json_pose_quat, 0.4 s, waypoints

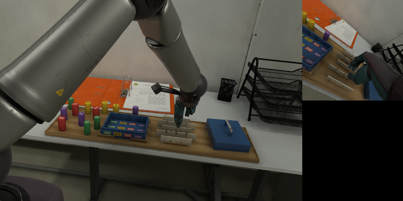R 551 -387 89, 8 -1 -100, 99 -14 8, 13, tips 15 33 124, 23 61 126, 6 60 125, -10 40 66, -22 39 59. Base. Camera -205 -222 538, 90 -7 -44, -4 -100 8
{"arm": {"position": [0.551, -0.387, 0.089], "rotation": [0.032, 0.754, 0.656, 0.028], "gripper": 0.013, "thumb": [0.015, 0.033, 0.124], "index": [0.023, 0.061, 0.126], "middle": [0.006, 0.060, 0.125], "ring": [-0.010, 0.040, 0.066], "little": [-0.022, 0.039, 0.059]}, "base": [0.000, 0.000, 0.000]}

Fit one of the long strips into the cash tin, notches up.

{"arm": {"position": [0.551, -0.385, 0.043], "thumb": [0.015, 0.033, 0.125], "middle": [0.006, 0.061, 0.125], "little": [-0.021, 0.040, 0.059]}}
